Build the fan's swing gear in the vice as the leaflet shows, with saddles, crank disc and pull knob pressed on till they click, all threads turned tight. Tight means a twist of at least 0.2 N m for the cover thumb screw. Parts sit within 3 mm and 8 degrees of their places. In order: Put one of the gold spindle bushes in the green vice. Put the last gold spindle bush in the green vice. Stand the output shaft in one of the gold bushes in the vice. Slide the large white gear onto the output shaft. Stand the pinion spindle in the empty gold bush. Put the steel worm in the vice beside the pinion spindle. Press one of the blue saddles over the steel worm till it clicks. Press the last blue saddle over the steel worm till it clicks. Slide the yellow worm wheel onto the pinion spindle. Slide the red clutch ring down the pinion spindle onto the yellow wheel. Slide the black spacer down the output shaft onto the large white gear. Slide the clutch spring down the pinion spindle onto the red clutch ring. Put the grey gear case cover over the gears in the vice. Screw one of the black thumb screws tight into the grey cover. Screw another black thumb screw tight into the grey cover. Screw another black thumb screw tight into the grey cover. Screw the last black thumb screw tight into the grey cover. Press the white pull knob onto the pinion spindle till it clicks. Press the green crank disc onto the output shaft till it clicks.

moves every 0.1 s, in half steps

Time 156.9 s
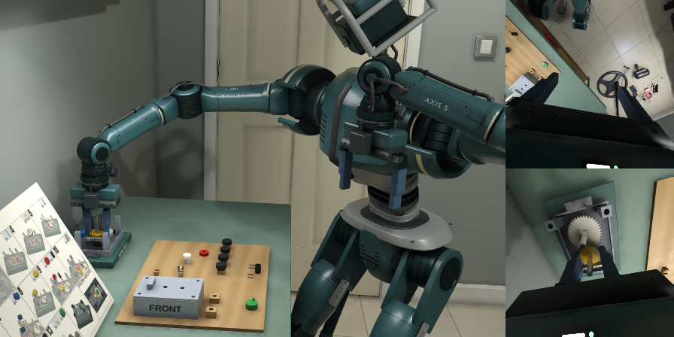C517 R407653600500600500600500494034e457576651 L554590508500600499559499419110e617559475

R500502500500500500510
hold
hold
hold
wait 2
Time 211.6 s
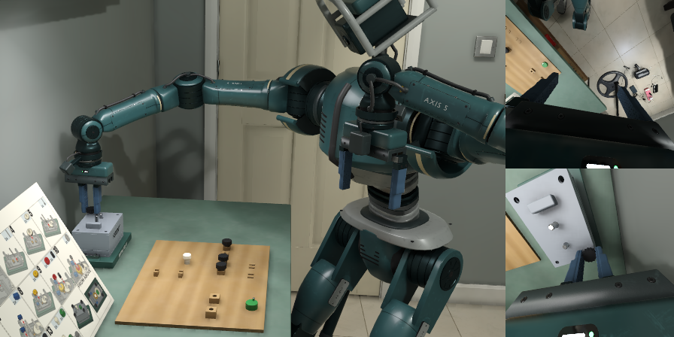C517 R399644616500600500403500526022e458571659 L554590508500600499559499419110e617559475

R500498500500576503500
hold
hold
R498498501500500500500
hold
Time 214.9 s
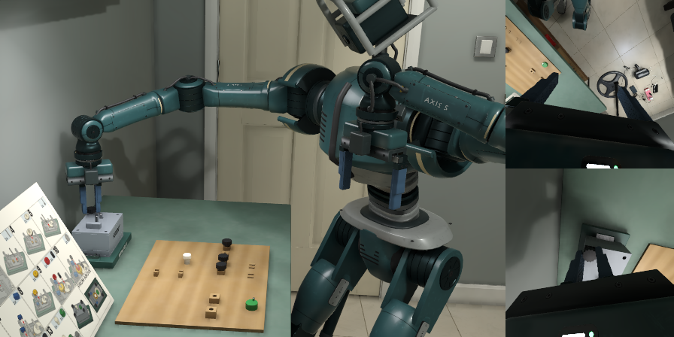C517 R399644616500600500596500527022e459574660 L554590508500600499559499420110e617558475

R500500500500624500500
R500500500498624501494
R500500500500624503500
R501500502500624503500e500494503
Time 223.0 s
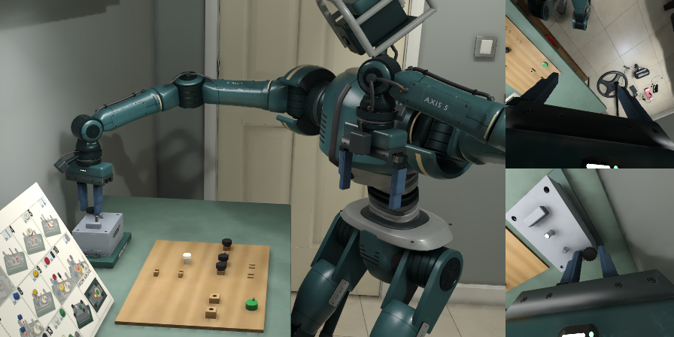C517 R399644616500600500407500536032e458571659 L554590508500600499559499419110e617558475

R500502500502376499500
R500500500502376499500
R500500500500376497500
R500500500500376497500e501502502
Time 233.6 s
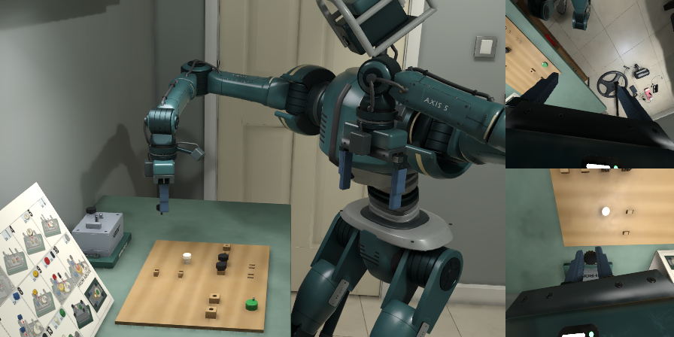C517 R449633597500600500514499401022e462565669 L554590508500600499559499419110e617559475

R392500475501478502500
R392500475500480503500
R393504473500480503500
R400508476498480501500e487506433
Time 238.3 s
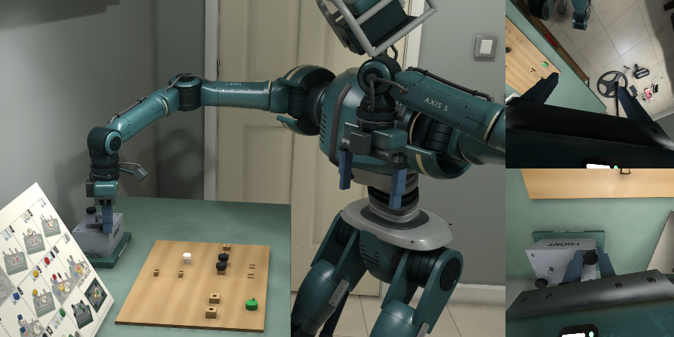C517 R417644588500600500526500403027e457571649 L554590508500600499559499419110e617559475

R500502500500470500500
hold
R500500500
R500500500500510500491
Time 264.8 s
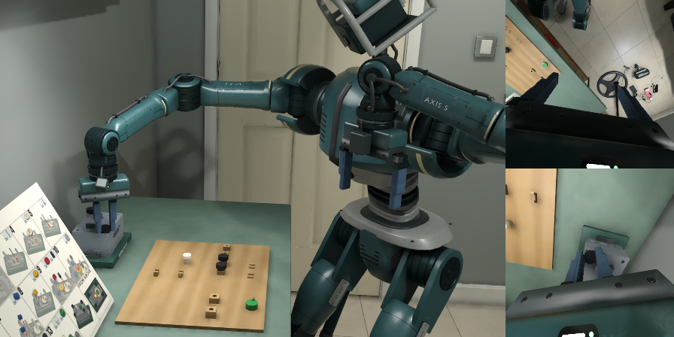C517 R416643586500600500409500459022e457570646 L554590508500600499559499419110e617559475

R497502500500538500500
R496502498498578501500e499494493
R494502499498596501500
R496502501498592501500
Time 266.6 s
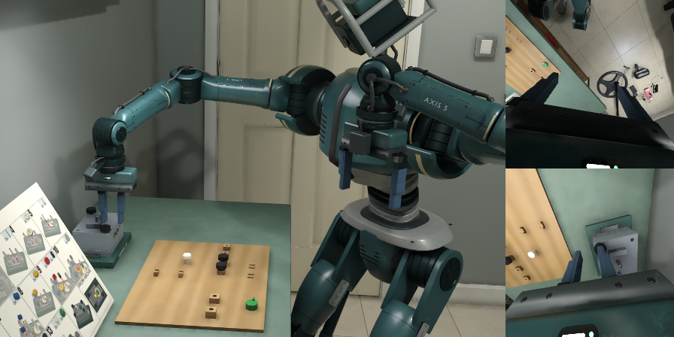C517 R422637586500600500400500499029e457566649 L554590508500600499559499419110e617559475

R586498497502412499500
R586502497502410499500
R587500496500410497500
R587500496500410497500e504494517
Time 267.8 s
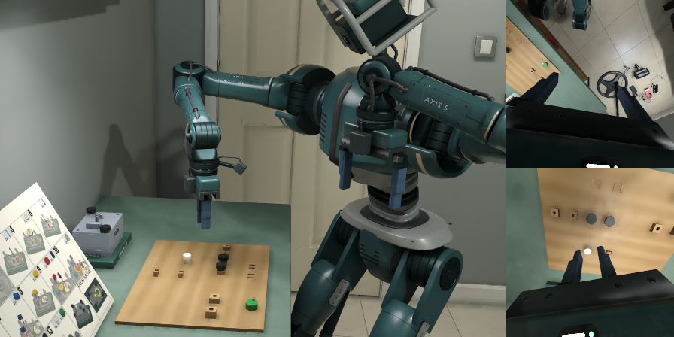C517 R474638585500600500531500405029e458564656 L554590508500600499559499419110e617559475

R571534499500426500500
R553554498500444500500
R530560499500468497500
R514552499500486497500e496518483
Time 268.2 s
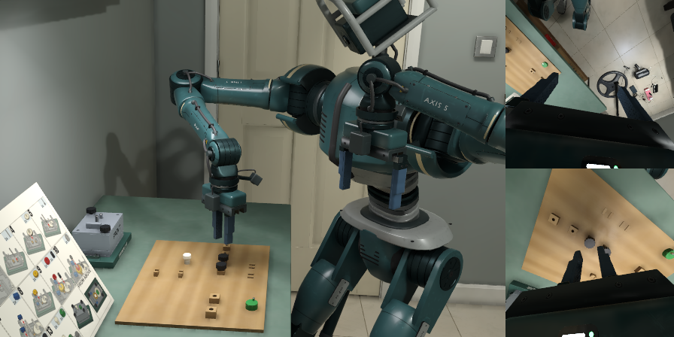C517 R486649585500600500568500427029e457569650 L554590508500600499559499419110e617559475

R504532502
R500512500
hold
hold
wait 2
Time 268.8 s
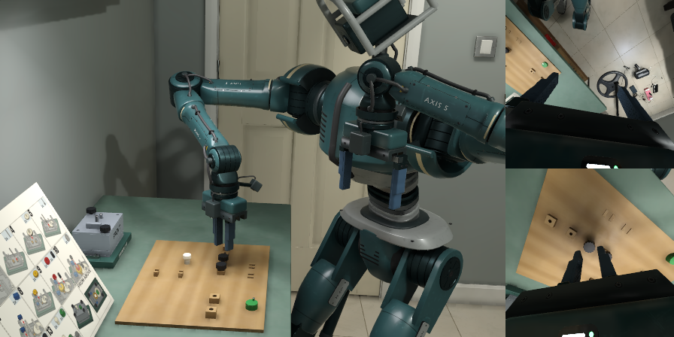C517 R486651585501600500568500427029e457570649 L554590508500600499559499419110e617559475

hold
R501518502500500503506
R501534502
R501540502500500500500
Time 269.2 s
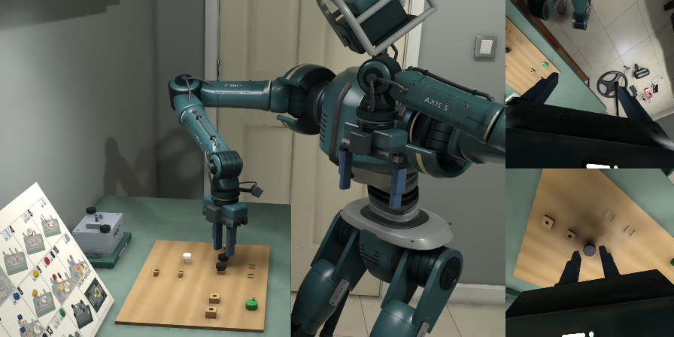C517 R486656585499600500568500427035e457572648 L554590508500600499559499419110e617559475

R498536501
R498522501
hold
hold
R502500499500500500465
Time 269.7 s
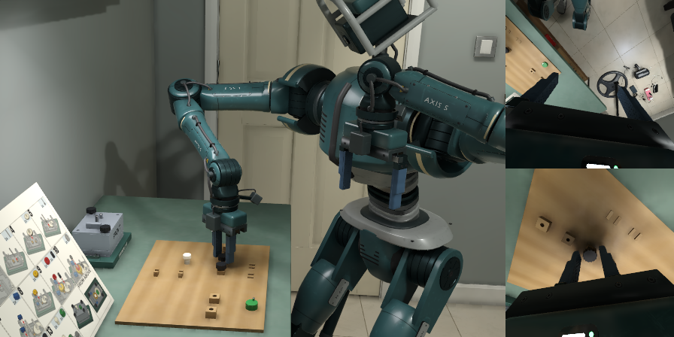C517 R486660585500600500568500427035e457574647 L554590508500600499559499419110e617559475

hold
R500500500
hold
hold
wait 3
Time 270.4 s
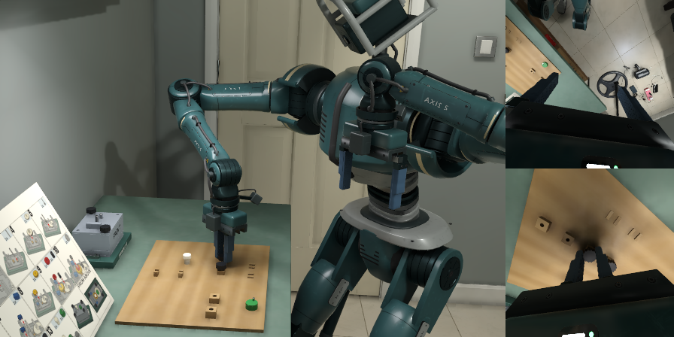C517 R486660585500600500568500427022e457574647 L554590508500600499559499419110e617559475

R500476500
R499450498
R499420498
R494404502500494500500e505448525
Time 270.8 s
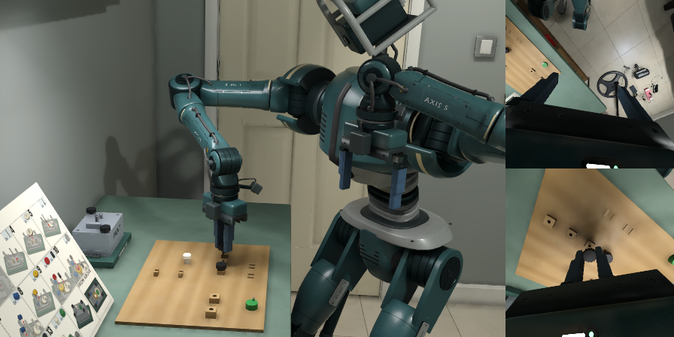C517 R486650585500600500568500427022e457570650 L554590508500600499559499419110e617559475

R476406512500472500500e508448542
R454422522502446499500e513458557
R436452532502426499500
R424480536500414500500
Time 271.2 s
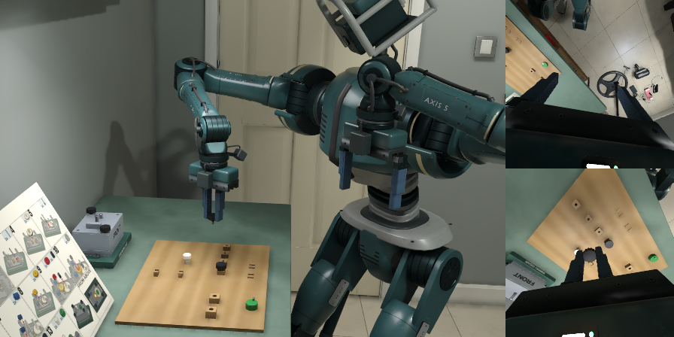C517 R480635588500600499585500447022e459562660 L554590508500600499559499419110e617559475

R421498539500408500500
R419502540501406502500
R419502540500406503500
R421500539498406501500e516500539
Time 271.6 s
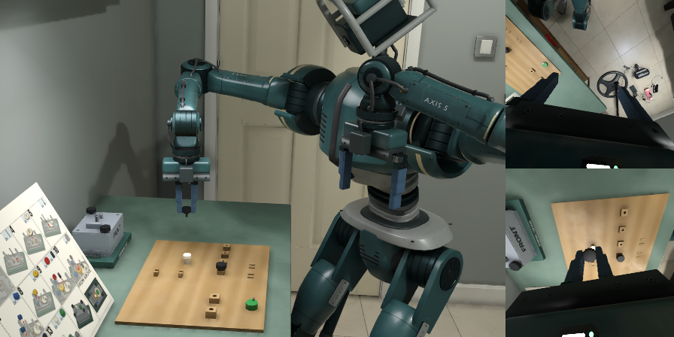C517 R461634597500600499598500518022e462564671 L554590508500600499559499419110e617559475

R421500539498406501500
R419500537500406503500
R421502539501406502500
R421500539501406502500
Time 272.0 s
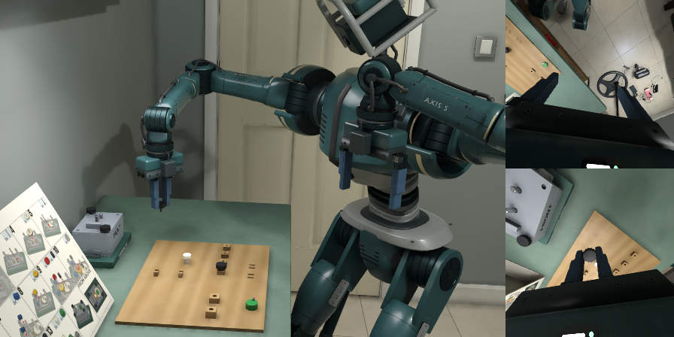C517 R446634604500600498572501570022e465565676 L554590508500600499559499419110e617559475

R421498539500406503500
R422500540500406503500e501498502
R421502539500406503500
R424506536500412503500
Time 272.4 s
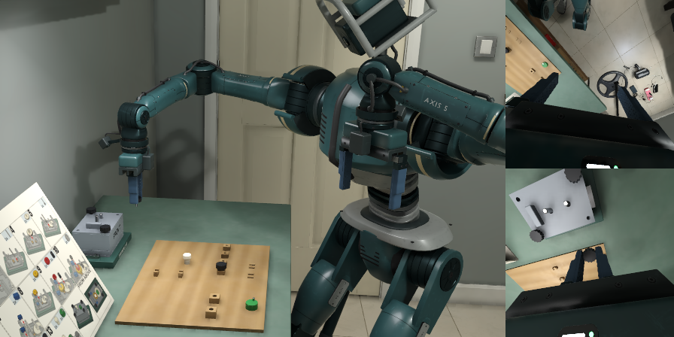C517 R427634612500600498505502600022e465566677 L554590508500600499559499419110e617559475

R445522527500434503500
R467536517500460503500
R485528507501482502500
R497510503500494500500
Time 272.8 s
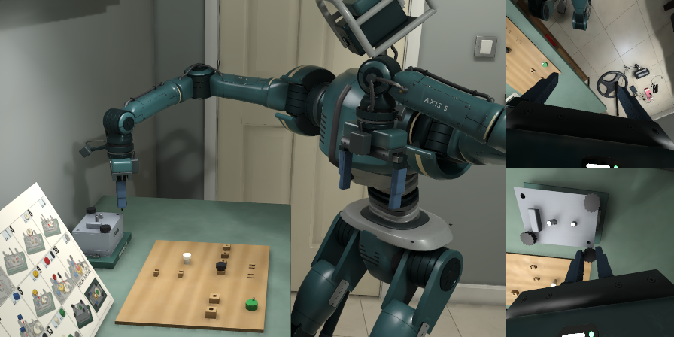C517 R419639616500600498472502596022e464568675 L554590508500600499559499419110e617559475

hold
hold
hold
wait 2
R489506496502500499500
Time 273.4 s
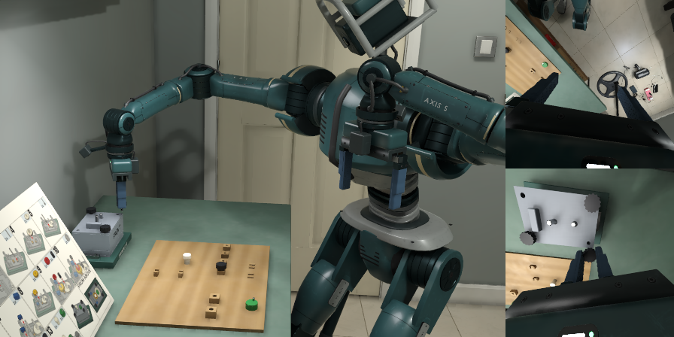C517 R419639616500600498471502596022e464568675 L554590508500600499559499419110e617559475

R481510492
R484514493
R493514498
R500514500
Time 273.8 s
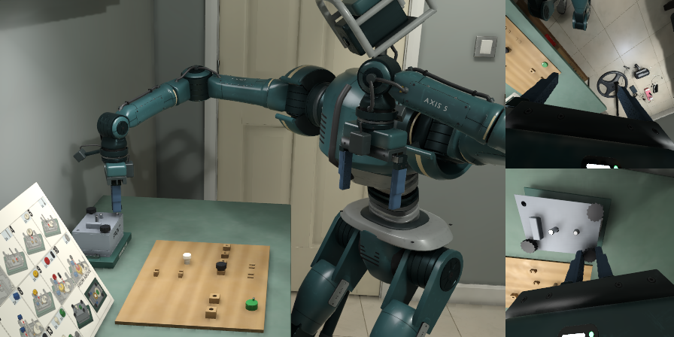C517 R416642615500600498471502596022e463569672 L554590508500600499559499419110e617559475

R501514502
hold
R500504500
hold
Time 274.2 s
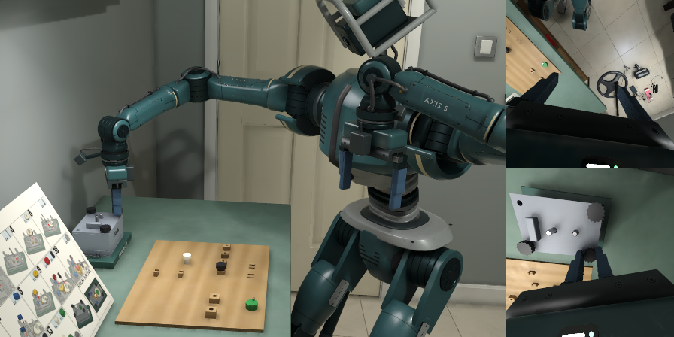C517 R416643615500600498471502596022e462569672 L554590508500600499559499419110e617559475

hold
R500500500500548500505e500496500
R498500501502598499500
R500500500502622499500e499492496
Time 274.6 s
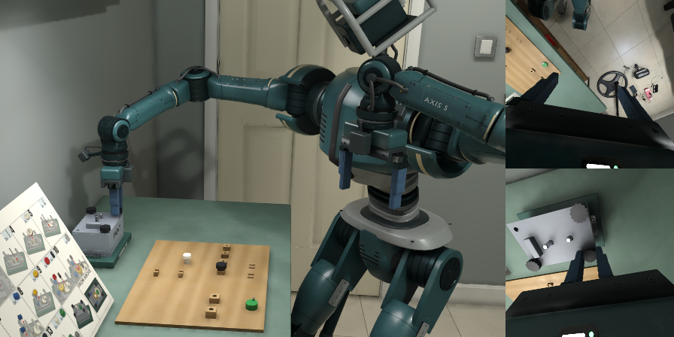C517 R416643615501600499515501599022e462569672 L554590508500600499559499419110e617559475

R500500500500624500500
R500500500500624500500
R500500500500624500500e497498497
R500500500500624500500
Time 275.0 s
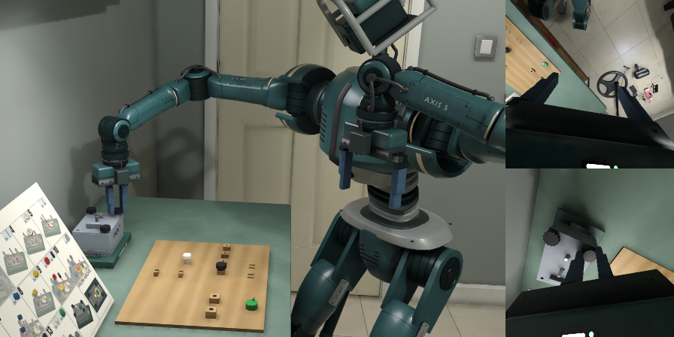C517 R416643615500600499586501550022e462568672 L554590508500600499559499419110e617559475

R499500498500624500500
R499500498500624500500e499496496
R497500500500624500500
R497500500500624500500
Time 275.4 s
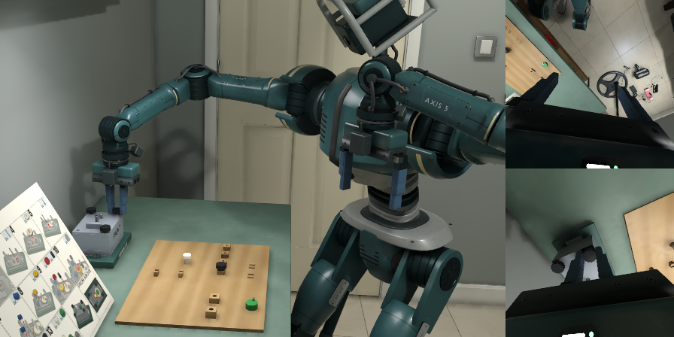C517 R417644615500600499593500464022e462568671 L554590508500600499559499419110e617559475

R497500500500624500500e498492494
R497500500500624500500
R497500500500624500500
R496500501498624501500
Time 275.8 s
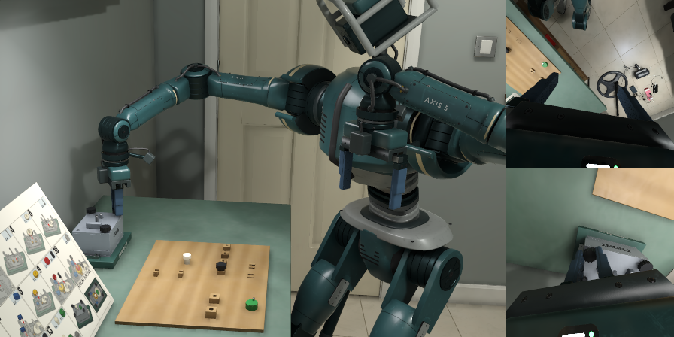C517 R417644615500600500531499405022e462567671 L554590508500600499559499419110e617559475

R496500501500624503500e499496498
R496500501501626502500
R496500501501626502500e500492497
R496500501501624502500
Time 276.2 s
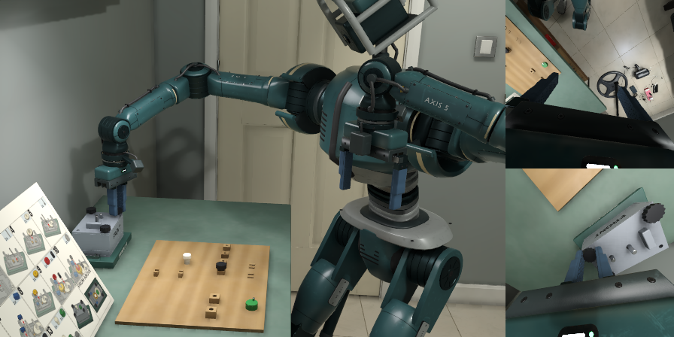C517 R417644615501600500445500416022e462566670 L554590508500600499559499419110e617558475

R494500502501624502500e500494497
R495500504501624502500
R495500504501624502500e500490497
R495500504501624502500
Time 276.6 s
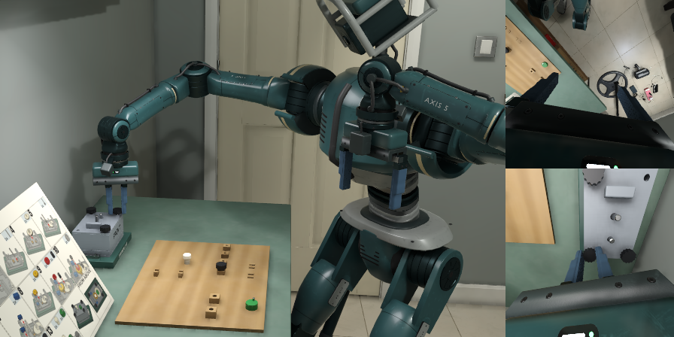C517 R417644615501600499401501490022e462565670 L554590508500600499559499419110e617559475

R497500503501616502500
R497500503501576502500
hold
R498500504501506502500
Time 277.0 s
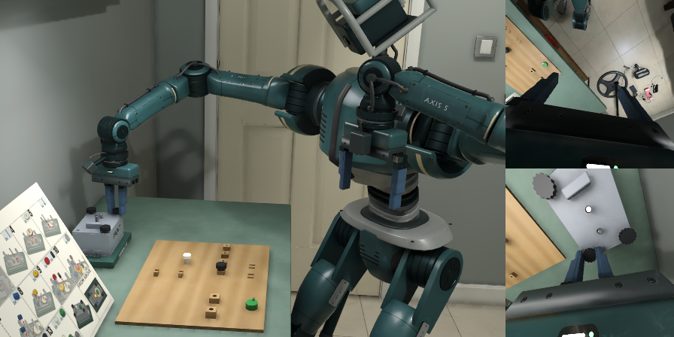C517 R416644615501600499406501534022e462565670 L554590508500600499559499419110e617559475

hold
hold
R498500504501450502510
R498500504501400502505e500498500
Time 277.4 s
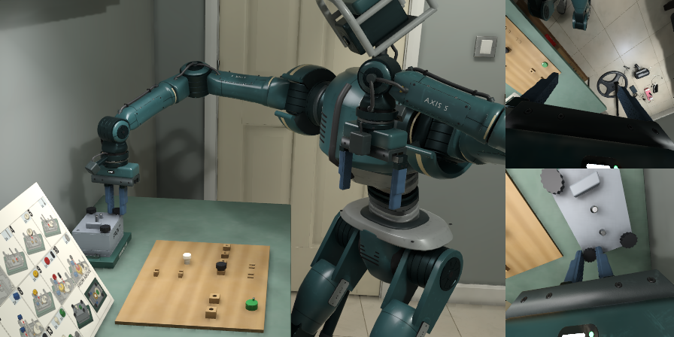C517 R416644615501600499403501523023e462565670 L554590508500600499559499419110e617559475

R498500504501376502500
R499498498502374499500
R500500500502376499500
R500500500500376500500e499498498
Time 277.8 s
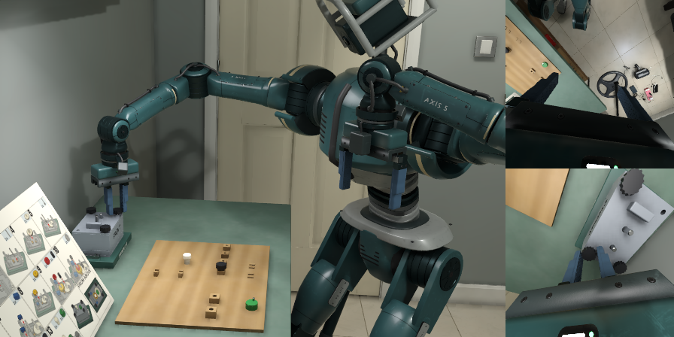C517 R416644615500600500428500430027e462566670 L554590508500600499559499419110e617559475

R501500502500376500500
R500500497502376499500
R500502500502376499500
R500500500502376499500e500502500
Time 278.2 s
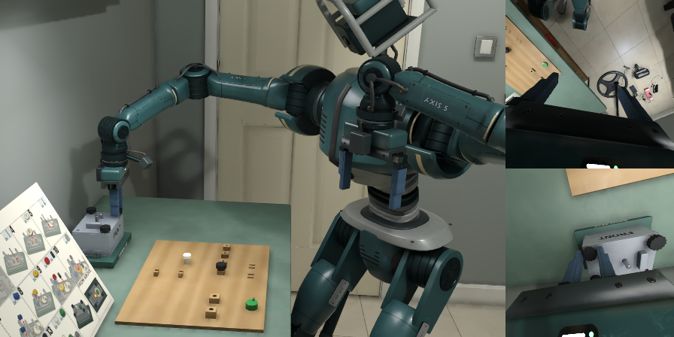C517 R416644615500600500510500400027e462567670 L554590508500600499559499419110e617559475

R500498500500376497500
R500500497500376497500
R500502500500376500500e500500500
R500500503500378500500
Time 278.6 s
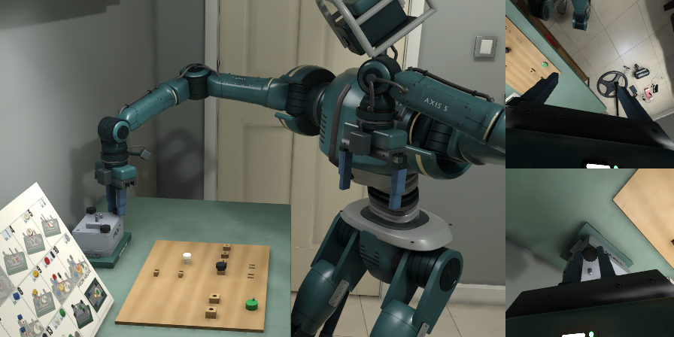C517 R416644615500600500584500445027e462567671 L554590508500600499559499419110e617559475

R500498500500378500500
R500500500502376499500
R500502500502376499500e499502498
R500500500502376499500
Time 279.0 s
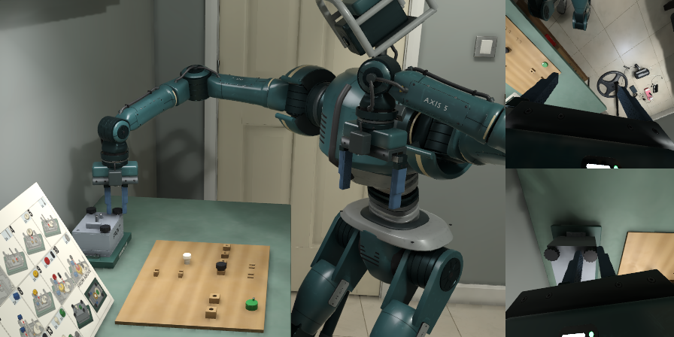C517 R416644615500600500595500530027e462568671 L554590508500600499559499419110e617559475

R500500500499376498500
R500500500500376497500e501502502
R500500500502376499500
R499500498500376500500
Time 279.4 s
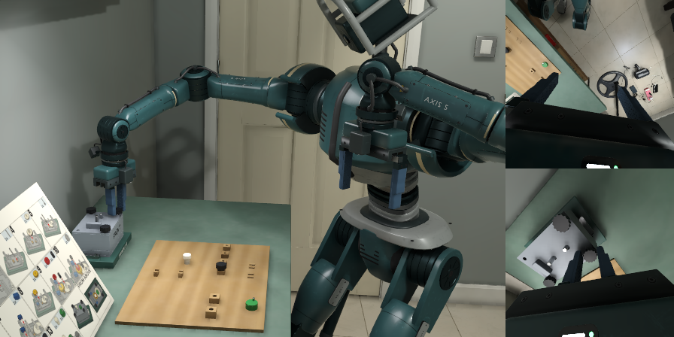C517 R416643615500600500536500593027e462568671 L554590508500600499559499419110e617558475

R500502500500376500500e501500502
R500500500500384500500
R500498500500426500500
R501500502500472500500
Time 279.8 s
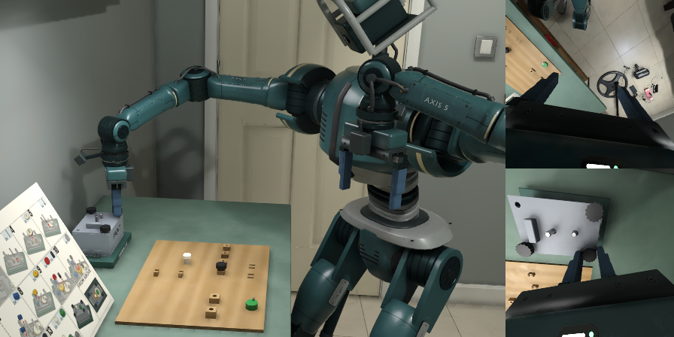C517 R416643615500600500473500596027e462569671 L554590508500600499559499419110e617558475

hold
R500500500500500500500
hold
R500500500500508500491
R500500500500550500500
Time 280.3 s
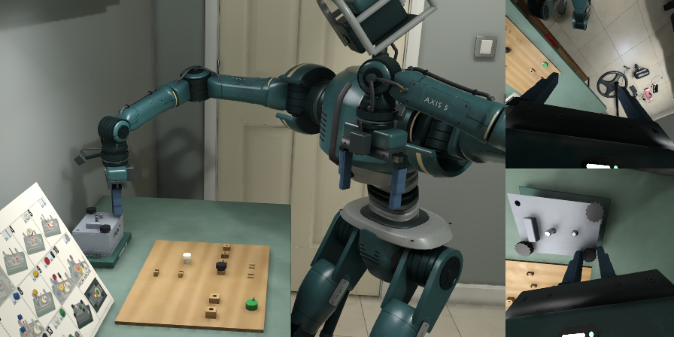C517 R416644615500600500473500596025e462569671 L554590508500600499559499419110e617558475

R500500500500594500500e500494497
R498500501500618500500
R498500501500624500500
R498500501500624503494e500496500
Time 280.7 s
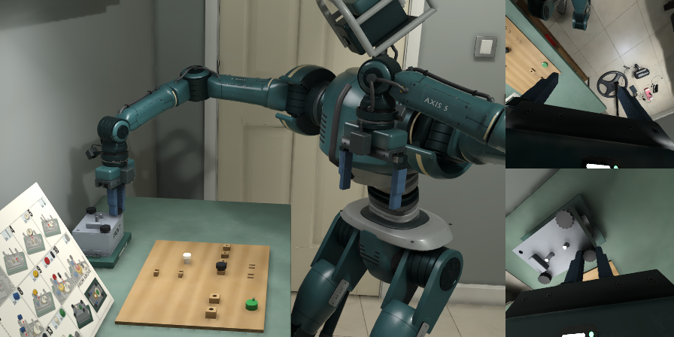C517 R416644615501600500547500588022e462569671 L554590508500600499559499419110e617559475

R498500501500624503500
R498500501500624503500
R497500500500624503500e500498500
R497500500500624503500
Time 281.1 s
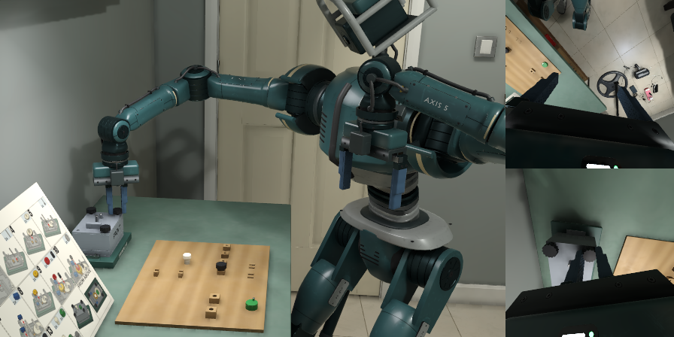C517 R416644615500600500598500519022e462568671 L554590508500600499559499419110e617559475

R497500500500624503500e499490496
R497500500500624503500
R497500500500624503500
R497500500500624503500
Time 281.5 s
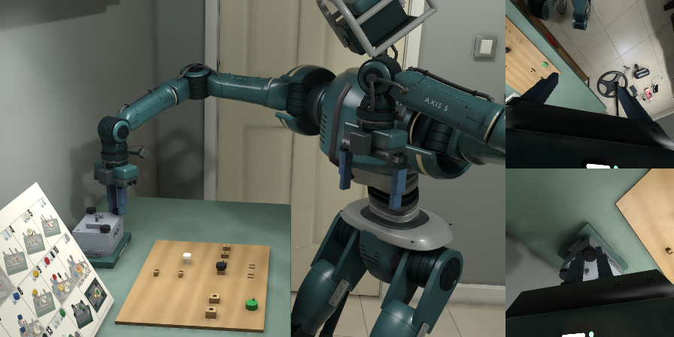C517 R417644615501600500577499436022e462567671 L554590508500600499559499419110e617559475

R496500501500624503500e500496500
R496500501500624503500
R496500501501624502500
R496500501501624502500e500494497
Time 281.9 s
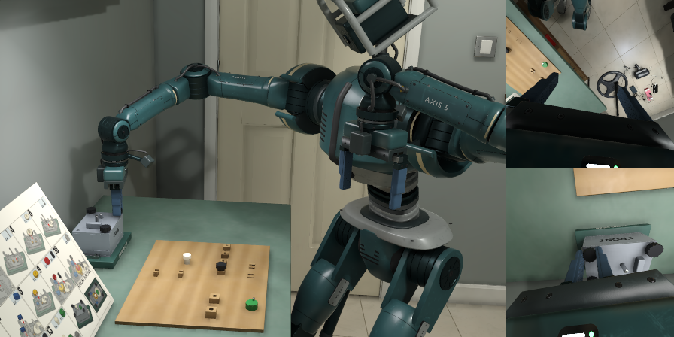C517 R417644615501600499498500400022e462567671 L554590508500600499559499419110e617558475

R496500501503624503500
R496498501503624503500
R497498503500624503500e499494498
R497498503500626503500
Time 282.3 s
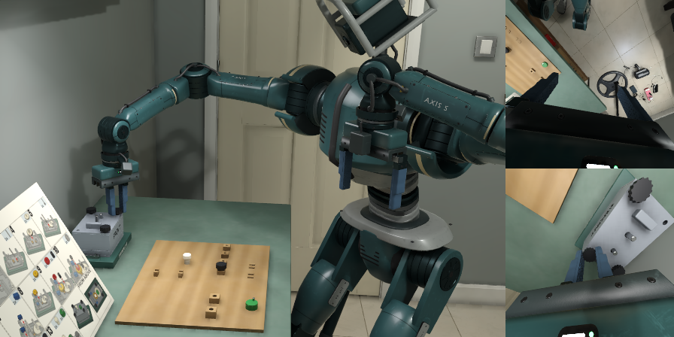C517 R417644615501600500428500430022e462566670 L554590508500600499559499419110e617559475

R497498503500626503500
R497498503501624502500e499492496
R497498503501616502500
R497498503501574502500
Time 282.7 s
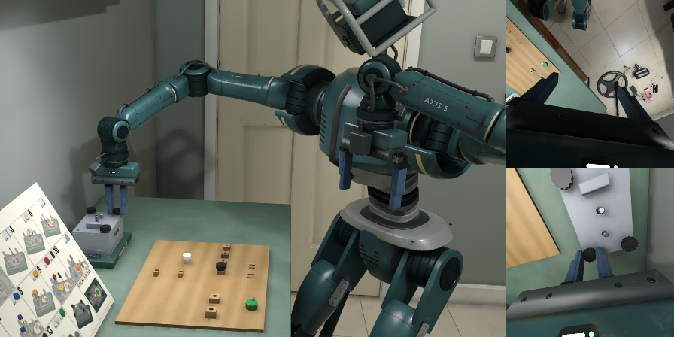C517 R416644615501600500401501512022e462565670 L554590508500600499559499419110e617559475

R497498503501530502500
hold
hold
R497498503501450502510
